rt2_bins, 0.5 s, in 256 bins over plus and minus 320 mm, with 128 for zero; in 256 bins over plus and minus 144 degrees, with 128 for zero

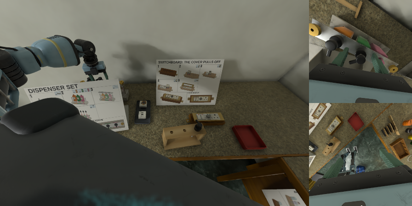R 438 -358 499, 0 0 -100, 0 -100 0, 110. L 489 579 154, 0 0 -100, 66 -75 0, 70. Base. Head 25 50. Camera 141 32 585, 58 27 -77, 42 -91 0

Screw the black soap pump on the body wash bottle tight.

0 128 128 128 128 128 128 0 128 128 128 128 128 184 94 128 128 128 128 128
